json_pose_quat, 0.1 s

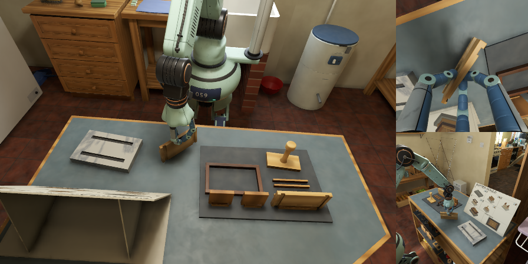R 439 -63 68, 4 4 -100, 71 70 6, 8, tips 0 -18 147, 9 6 145, -5 5 146. Base. Camera 944 25 655, -68 -4 -73, -9 100 3
{"arm": {"position": [0.439, -0.063, 0.068], "rotation": [0.010, 0.383, 0.923, 0.026], "gripper": 0.008, "thumb": [0.000, -0.018, 0.147], "index": [0.009, 0.006, 0.145], "middle": [-0.005, 0.005, 0.146]}, "base": [0.000, 0.000, 0.000]}

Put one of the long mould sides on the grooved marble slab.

{"arm": {"position": [0.439, -0.063, 0.070], "gripper": 0.000, "thumb": [0.000, -0.004, 0.140], "index": [-0.004, -0.002, 0.137], "middle": [0.008, -0.006, 0.136]}}
